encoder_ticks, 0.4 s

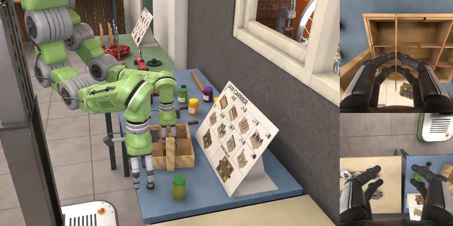R joints 60 -12 82 45 116 153 -34, 296 -569 240, 0 0 -100, 0 100 0, 66, tips 18 -41 147, 18 41 147, -18 41 147, -18 -41 147. L joints -46 36 2 59 142 115 88, 463 -202 88, 4 -3 -100, 18 98 -2, 0, tips 19 5 145, 18 -7 145, -18 -7 146, -18 6 146. Torso joints 800. Base. Camera 209 -1306 841, 20 85 -48, 97 -23 -1
2730,1911,2979,2562,3364,3791,1656,66,18,-41,147,18,41,147,-18,41,147,-18,-41,147,1521,2461,2065,2718,3658,3356,3044,0,19,5,145,18,-7,145,-18,-7,146,-18,6,146,800,0,0,2048

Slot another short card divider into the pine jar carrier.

2731,1911,2979,2562,3364,3791,1656,66,18,-41,147,18,41,147,-18,41,147,-18,-41,147,1521,2464,2059,2711,3665,3343,3052,0,18,-20,130,17,27,122,-19,29,122,-19,-31,119,800,0,0,2048
